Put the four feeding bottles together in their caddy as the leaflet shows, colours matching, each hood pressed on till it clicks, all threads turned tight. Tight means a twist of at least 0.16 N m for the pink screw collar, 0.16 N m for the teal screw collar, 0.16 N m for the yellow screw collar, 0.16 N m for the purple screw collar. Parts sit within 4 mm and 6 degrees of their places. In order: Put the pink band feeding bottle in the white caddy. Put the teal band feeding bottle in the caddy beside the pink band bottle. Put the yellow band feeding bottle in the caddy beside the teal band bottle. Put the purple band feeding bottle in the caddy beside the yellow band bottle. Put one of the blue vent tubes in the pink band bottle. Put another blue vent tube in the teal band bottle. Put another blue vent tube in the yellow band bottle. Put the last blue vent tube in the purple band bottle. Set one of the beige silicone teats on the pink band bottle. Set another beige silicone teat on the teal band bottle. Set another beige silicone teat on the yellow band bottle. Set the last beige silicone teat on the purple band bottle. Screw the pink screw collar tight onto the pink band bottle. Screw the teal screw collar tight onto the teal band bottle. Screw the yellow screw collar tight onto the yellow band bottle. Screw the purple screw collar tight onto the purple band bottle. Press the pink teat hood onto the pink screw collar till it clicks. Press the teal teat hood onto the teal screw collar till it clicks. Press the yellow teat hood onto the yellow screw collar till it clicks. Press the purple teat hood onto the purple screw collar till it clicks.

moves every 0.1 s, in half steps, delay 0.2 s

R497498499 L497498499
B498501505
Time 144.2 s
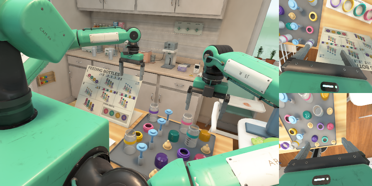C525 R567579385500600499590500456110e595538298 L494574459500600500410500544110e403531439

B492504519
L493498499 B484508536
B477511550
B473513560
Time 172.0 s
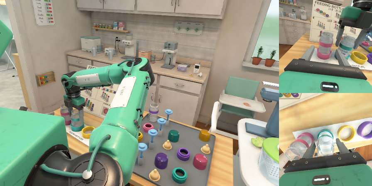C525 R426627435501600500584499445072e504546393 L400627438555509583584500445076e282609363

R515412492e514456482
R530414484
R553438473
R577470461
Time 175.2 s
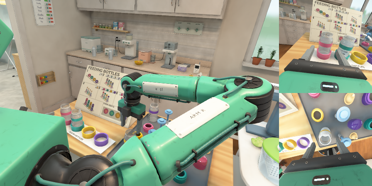C525 R499611398500600500584500445072e571541342 L400627438555509583584500445076e282609363

R500538500
R500552498
R500554498
R500546498e496514515
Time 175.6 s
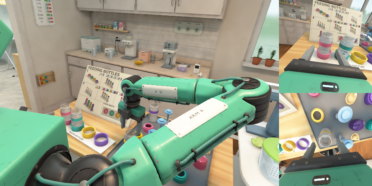C525 R499616399500600500584500445072e571543343 L400627438555509583584500445076e282609363

R500532498
R500518498500500500500
R500508498
hold
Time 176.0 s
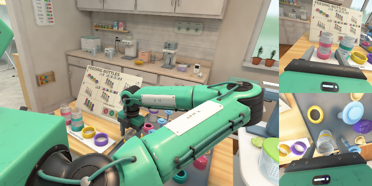C525 R499626399501600500584499445072e571546346 L400627438555509583584500445076e282609363

R500500498
hold
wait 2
R502498498500500500460
R502498498500500500460
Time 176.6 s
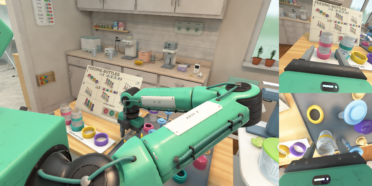C525 R499628399500600500584499445072e570547346 L400627438555509583584500445076e282609363

R500498498500500500460
R500498498500500500490
R500492498500500500490
R498476498500500500490
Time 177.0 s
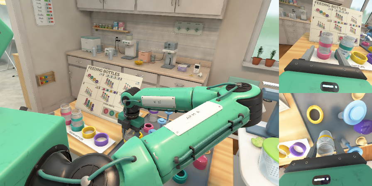C525 R499627399500600500584499445054e571547346 L400627438555509583584500445076e282609363

R484460504500500500490
R462448515
R439452524e454464551
R418466533e437466569
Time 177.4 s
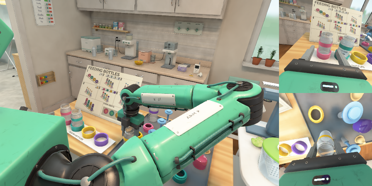C525 R498623399500600500584500445053e570545347 L400627438555509583584501445076e282609363

R408480539e428476576
R404484539e425482575
R404486539e421486571
R406486539e418490568
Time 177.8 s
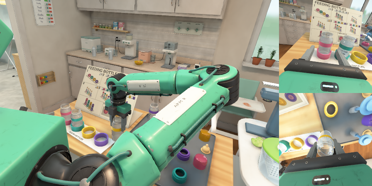C525 R482616407501600499584499445053e558539360 L400627438555509583584500445076e282609363

R408486537e418494562
R408486537e417496556
R416494534e422500547
R431506530
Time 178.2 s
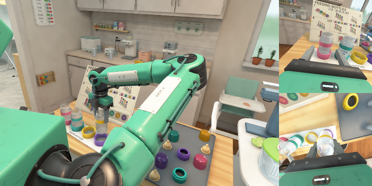C525 R464613415501600499584499445053e540535374 L400627438555509583584500445076e282609363

R452514519
R475520509
R492516501
hold
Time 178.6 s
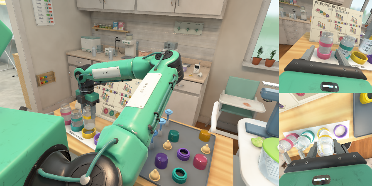C525 R446614423501600499584499445053e526536383 L399627438555509583584500445076e282609363

R502500498
hold
hold
hold
hold
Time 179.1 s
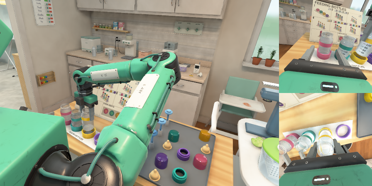C525 R444616423501600500584499445053e525538384 L400627438555509583584500445076e282609363

hold
hold
R504498497
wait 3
R502510498
R502524498
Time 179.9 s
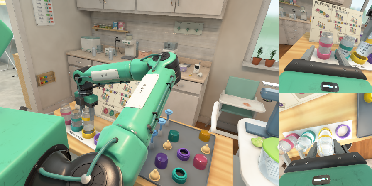C525 R445616423501600500584499445053e525538384 L400627438555509583584500445076e282609363

R502534498
R502536498
R501532496
R501524496
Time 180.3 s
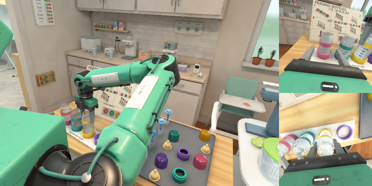C525 R445621423501600500584499445053e525540385 L400627438555509583584500445076e282609363

R502516498
R502508498
R502504498
hold
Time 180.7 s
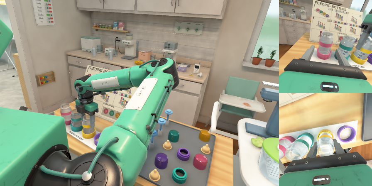C525 R445627423501600500584499445053e524543386 L400627438555509583584500445076e282609363

hold
R502504498500500500519
hold
hold
hold
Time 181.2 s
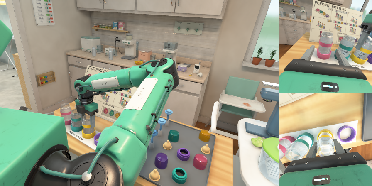C525 R445627423501600500584499445055e524544386 L400627438555509583584500445076e282609363

R502488498
R502472498
R504448497e501472490
R506420499e504460483
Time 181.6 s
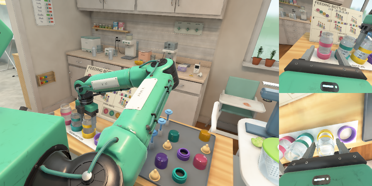C525 R445627423501600500584499445072e524543386 L400627438555509583584500445076e282609363

R515402504e511458478
R530400512e519462475
R550412524
R571432535
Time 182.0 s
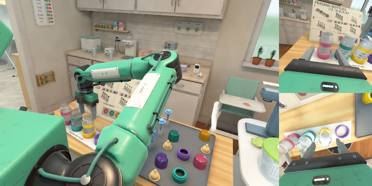C525 R446611424501600500584499445072e526536382 L399627438555509583584500445076e282609363

R586448541
R591456544
R591456544e533498477
R591456544e528496480
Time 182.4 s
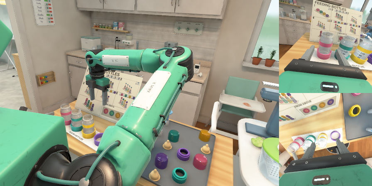C525 R460596431500600500584500445072e534532376 L400627438555509583584500445076e282609363

R591456544e524498483
R593458544
R593458544
R591456544
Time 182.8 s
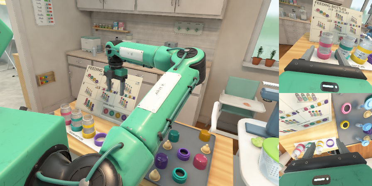C525 R477587439500600500584500445072e541531371 L400627438555509583584500445076e282609363

R591456544
R591458544
R591460544
R593464544e482498513
